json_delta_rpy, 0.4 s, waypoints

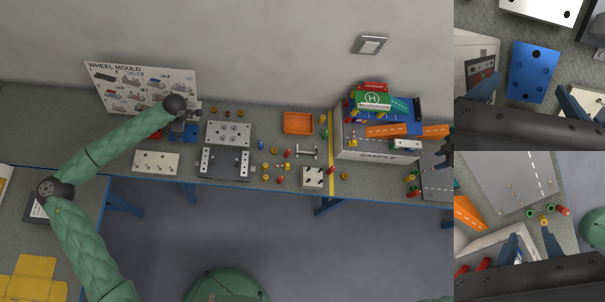R 643 -800 173, 0 0 -100, -96 28 0, 44. L 827 183 55, 0 0 -100, -99 10 0, 102. Base. Camera 280 -7 1248, 35 0 -94, 0 -100 0

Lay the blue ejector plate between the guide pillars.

{"left": {"position": {"x": -1.3, "y": -1.4, "z": -27.6}, "rotation": {"roll": 0.0, "pitch": -0.1, "yaw": 0.0}}}
